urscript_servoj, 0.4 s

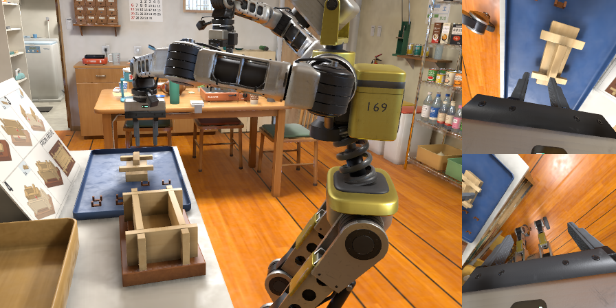R joints 129 50 -100 108 -61 101 -113, 374 -208 275, 0 0 -100, -14 -99 0, 110. L joints 98 4 -107 57 -74 81 -14, 541 13 86, 0 0 -100, 90 43 0, 38. Torso joints 391. Camera 63 1057 423, 20 -93 -31, -98 -22 2
servoj([2.2428, 0.8805, -1.7526, 1.8922, -1.0581, 1.7593, -1.9761]) # right
rq_move(0) # right
servoj([1.7182, 0.0631, -1.8634, 0.9941, -1.2907, 1.4202, -0.2385]) # left
rq_move(166) # left
set_torso([0.391])

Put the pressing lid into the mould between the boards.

servoj([2.2426, 0.8815, -1.7528, 1.8921, -1.0586, 1.7596, -1.9770]) # right
servoj([1.6826, 0.1524, -1.8802, 1.0124, -1.3196, 1.3864, -0.3158]) # left
